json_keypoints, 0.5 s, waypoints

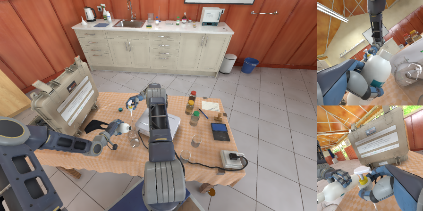R 711 -286 183, -56 77 -32, 81 59 0, 30, tips 13 18 104, 20 61 105, 5 61 105, -9 36 47. L 630 -161 146, 16 -58 -80, -59 59 -55, 52, tips 12 -10 104, 17 -75 107, 3 -73 105, -11 -74 102. Camera 125 -52 829, 54 -44 -72, -63 -77 0
{"right": {"points": [778.2, -378.1, 221.8, 691.0, -301.0, 182.9, 731.9, -271.5, 182.7], "thumb": [12.7, 17.9, 104.3], "index": [20.1, 60.9, 105.2], "middle": [5.2, 61.0, 104.8], "ring": [-9.1, 36.0, 47.2]}, "left": {"points": [611.4, -91.5, 241.8, 609.1, -139.7, 126.2, 651.5, -182.6, 165.6], "thumb": [12.1, -9.6, 104.5], "index": [16.9, -75.3, 107.1], "middle": [3.0, -73.2, 105.1], "ring": [-11.1, -74.2, 101.9]}}

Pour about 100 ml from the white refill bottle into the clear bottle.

{"right": {"points": [779.1, -377.6, 222.2, 697.4, -296.9, 183.4, 725.1, -276.2, 183.3], "thumb": [12.9, 25.6, 103.0], "index": [19.5, 57.1, 104.7], "middle": [4.8, 56.8, 104.0], "ring": [-8.1, 34.7, 47.8]}, "left": {"points": [600.4, -99.0, 252.5, 618.7, -141.5, 138.3, 647.2, -177.8, 170.2], "thumb": [19.1, -62.6, 79.5], "index": [17.0, -47.2, 103.1], "middle": [4.1, -50.2, 100.1], "ring": [-10.1, -66.2, 101.9]}}
